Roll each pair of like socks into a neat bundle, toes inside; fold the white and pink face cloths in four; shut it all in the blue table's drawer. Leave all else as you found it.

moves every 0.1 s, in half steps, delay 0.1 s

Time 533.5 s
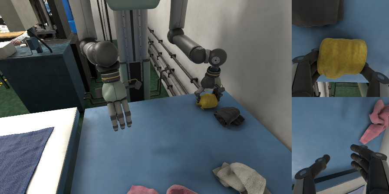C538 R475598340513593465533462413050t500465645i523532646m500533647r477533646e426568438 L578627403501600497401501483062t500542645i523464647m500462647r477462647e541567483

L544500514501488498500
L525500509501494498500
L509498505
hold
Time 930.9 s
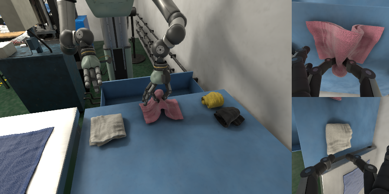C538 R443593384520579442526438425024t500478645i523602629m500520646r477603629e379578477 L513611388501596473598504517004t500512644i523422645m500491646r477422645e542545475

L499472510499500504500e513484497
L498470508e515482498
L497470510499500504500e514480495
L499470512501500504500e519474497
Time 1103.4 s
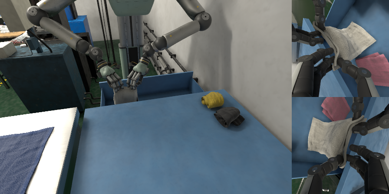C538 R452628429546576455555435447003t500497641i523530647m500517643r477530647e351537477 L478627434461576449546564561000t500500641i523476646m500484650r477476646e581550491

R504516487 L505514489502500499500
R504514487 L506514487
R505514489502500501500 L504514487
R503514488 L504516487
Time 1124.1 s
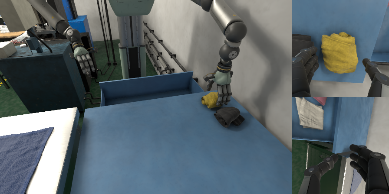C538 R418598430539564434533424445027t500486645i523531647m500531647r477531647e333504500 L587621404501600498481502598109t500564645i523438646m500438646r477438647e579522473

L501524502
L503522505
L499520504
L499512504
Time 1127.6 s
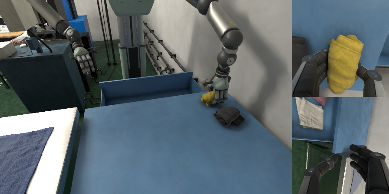C538 R418598430539564434533424445027t500486645i523531647m500531647r477531647e333504500 L587627404501600497481503598023t500524644i523484646m500483646r477485646e577526473

hold
hold
hold
Lt500501500i500500501
Lm500501500
hold
Lr500499500
hold
hold
hold
Lr500501500
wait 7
L501486504
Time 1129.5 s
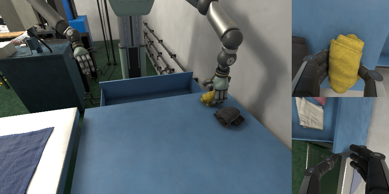C538 R418598430539564434533424445027t500486645i523531647m500531647r477531647e333504500 L587627404501600497481503598026t500527644i523484647m500483647r477484647e577526473

L501474504
L499468504
L499468504
L499468504
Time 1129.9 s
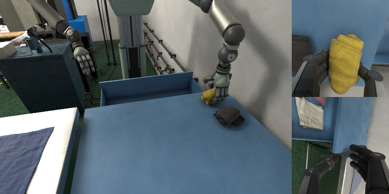C538 R418598430539564434533424445027t500486645i523531647m500531647r477531647e333504500 L587622404501600497481503598026t500527644i523484647m500483647r477484647e580523474

L499468504e511478505
L498468506498500499500
L498468506
L498470506498500501500
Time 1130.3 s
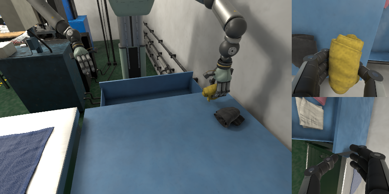C538 R418598430539564434533424445027t500486645i523531647m500531647r477531647e333504500 L586615404501600496481504598026t500527644i523484647m500483647r477484647e585519476

L499468504
L499468504
L497468503498500499500
L498468506
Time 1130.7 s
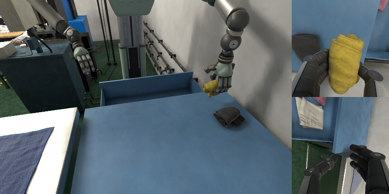C538 R418598430539564434533424445027t500486645i523531647m500531647r477531647e333504500 L586609404501600495481505598026t500527644i523484647m500483647r477484647e588516478

L501470504498500499500
L499468504
L499470504498500499500
L499482504
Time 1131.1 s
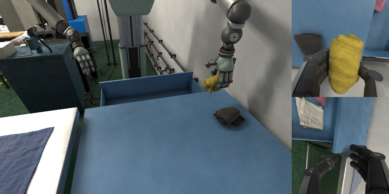C538 R418598430539564434533424445027t500486645i523531647m500531647r477531647e333504500 L586602405502600494481507598026t500527644i523484647m500483647r477484647e591513480

L499494504
hold
hold
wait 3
B500499500
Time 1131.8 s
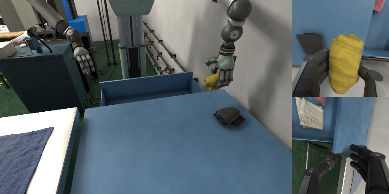C538 R418598430539564434533424445027t500486645i523531647m500531647r477531647e333504500 L586602405502600494481507598026t500527644i523484647m500483647r477484647e591513480

B500497500
B500496500
B500494500
B500493500
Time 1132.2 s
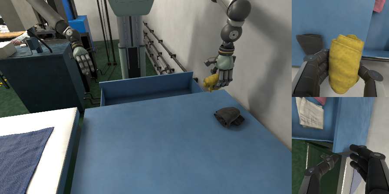C538 R417598430539564434533424445027t500486645i523531647m500531647r477531647e331504500 L584602405501600494481507598026t500527644i523484647m500483647r477484647e590513480

B500492500
L499498502 B500492500
B500491500
B500490500
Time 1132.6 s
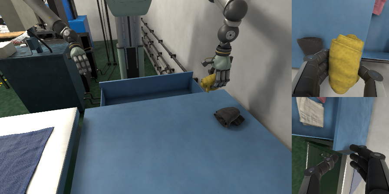C538 R413598429539564434533424445027t500486645i523531647m500531647r477531647e328504499 L580602404502600494481507598026t500527644i523484647m500483647r477484647e586513479

B500489500
B500489500
B500490500
B500490499
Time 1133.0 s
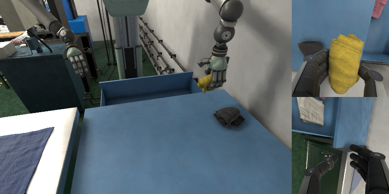C538 R408598428539564434533424445027t500486645i523531647m500531647r477531647e323504498 L576602403502600494481507598026t500527644i523484647m500483647r477484647e582513478

B500491499
B500491500
B500492500
B500493500
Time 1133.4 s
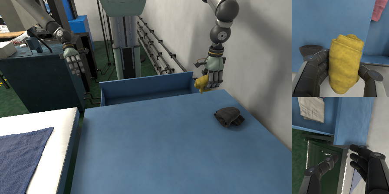C538 R404598427539564434533424445027t500486645i523531647m500531647r477531647e319504498 L572602402502600494481507598026t500527644i523484647m500483647r477484647e578513477

B500494500
B500495500
B500496500
hold
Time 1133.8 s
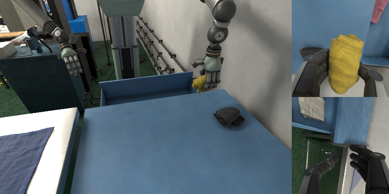C538 R402598427539564434533424445027t500486645i523531647m500531647r477531647e317504497 L570602401502600494481507598026t500527644i523484647m500483647r477484647e575513477

hold
R501498502 B500499500
B500498500
B500496500
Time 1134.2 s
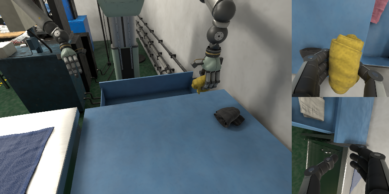C538 R402598427539564434533424445027t500486645i523531647m500531647r477531647e316504497 L569602401501600494481507598026t500527644i523484647m500483647r477484647e575513477

B500495500
B500494500
B500493500
B500491500
